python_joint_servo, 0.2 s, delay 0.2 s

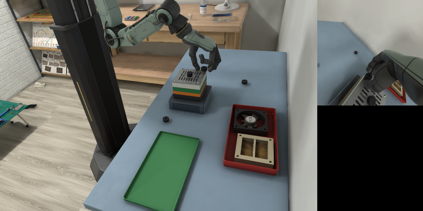R joints 10 2 117 18 -87 -27, 551 -4 152, 0 -1 -100, 93 36 0, 29, tips 19 32 149, 31 80 150, 9 81 150, -13 48 79. Torso joints 757. Camera 876 -818 623, -46 66 -60, 86 50 -12
arm.servo_j([0.177, 0.037, 2.050, 0.314, -1.513, -0.473])
arm.gripper.move(0.029)
arm.move_thumb(0.019, 0.032, 0.149)
arm.move_index(0.031, 0.080, 0.150)
arm.move_middle(0.009, 0.081, 0.150)
arm.move_ring(-0.013, 0.048, 0.079)
torso.move(0.757)

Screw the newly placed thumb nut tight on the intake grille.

arm.servo_j([0.276, 0.201, 1.839, 0.635, -1.785, -1.060])
arm.gripper.move(0.019)
arm.move_thumb(0.019, 0.038, 0.149)
arm.move_index(0.031, 0.076, 0.150)
arm.move_middle(0.009, 0.075, 0.150)
